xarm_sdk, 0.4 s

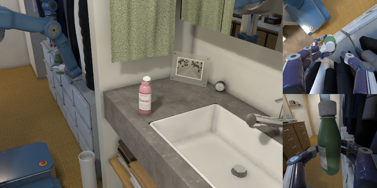R 461 157 832, -17 98 -8, 98 17 -2, 48, tips 0 -33 145, 12 32 146, -12 32 146. L 460 173 971, 0 -8 -100, 63 77 -7, 56, tips 0 37 145, 12 -36 147, -12 -36 147. Camera 134 -1638 1495, 42 79 -45, 88 -47 0
right.set_servo_cartesian([461.0, 157.4, 832.0, -169.5, -85.1, 89.5])
right.set_gripper_position(323)
right.move_thumb(0.0, -32.7, 145.0)
right.move_index(11.5, 32.3, 146.3)
right.move_middle(-11.5, 32.2, 146.4)
left.set_servo_cartesian([459.6, 172.7, 970.7, -176.1, 2.9, 140.9])
left.set_gripper_position(376)
left.move_thumb(0.0, 36.9, 145.3)
left.move_index(11.5, -35.9, 146.8)
left.move_middle(-11.5, -35.9, 146.8)

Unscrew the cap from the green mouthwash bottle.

right.set_servo_cartesian([461.0, 157.3, 832.4, -169.7, -85.1, 89.7])
right.set_gripper_position(223)
right.move_thumb(0.0, -1.2, 134.1)
right.move_index(11.5, 6.6, 139.3)
right.move_middle(-11.5, 6.6, 138.6)
left.set_servo_cartesian([458.9, 171.3, 944.5, -176.1, 2.9, 140.9])
left.set_gripper_position(335)
left.move_thumb(0.0, 32.0, 144.3)
left.move_index(11.5, -31.8, 145.8)
left.move_middle(-11.5, -31.9, 145.8)
